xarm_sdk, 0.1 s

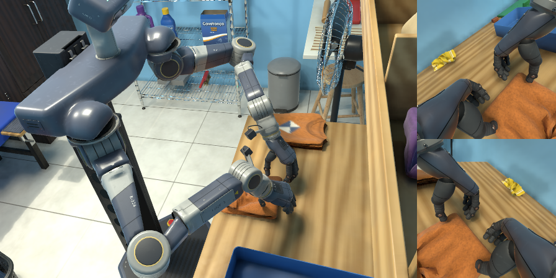R 488 -53 56, -20 16 -97, 90 43 -12, 45, tips 15 17 124, 21 77 126, 4 77 125, -13 78 122, -27 80 109. L 482 54 56, -18 -18 -97, -94 31 12, 45, tips 15 -17 125, 21 -77 126, 4 -77 125, -13 -77 122, -27 -79 109. Base. Camera 605 -729 922, -30 70 -65, 95 30 -12
right.set_servo_cartesian([488.4, -52.9, 56.1, -173.1, -13.2, 114.1])
right.set_gripper_position(399)
right.move_thumb(15.0, 16.6, 124.4)
right.move_index(21.0, 76.6, 125.6)
right.move_middle(4.0, 76.7, 125.2)
right.move_ring(-12.7, 77.6, 121.7)
right.move_little(-27.4, 79.6, 109.3)
left.set_servo_cartesian([481.5, 54.3, 56.0, 172.9, -13.4, -106.7])
left.set_gripper_position(400)
left.move_thumb(14.7, -16.7, 124.6)
left.move_index(21.0, -76.6, 125.6)
left.move_middle(3.9, -77.1, 125.2)
left.move_ring(-12.6, -77.3, 122.0)
left.move_little(-27.4, -79.3, 109.2)
base.move(0.0, 0.0, 0.0)

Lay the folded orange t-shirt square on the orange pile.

right.set_servo_cartesian([489.5, -51.9, 38.5, -173.3, -13.1, 114.1])
right.set_gripper_position(398)
right.move_thumb(14.9, 16.7, 124.4)
right.move_index(21.0, 76.7, 125.7)
right.move_ring(-12.1, 77.8, 121.6)
right.move_little(-27.9, 79.7, 108.8)
left.set_servo_cartesian([483.4, 53.2, 38.5, 173.2, -13.3, -106.7])
left.set_gripper_position(398)
left.move_thumb(14.6, -17.0, 124.6)
left.move_middle(4.0, -77.3, 125.0)
left.move_ring(-12.5, -77.4, 122.0)
left.move_little(-27.4, -79.4, 109.2)
base.move(-0.1, 0.0, 0.0)
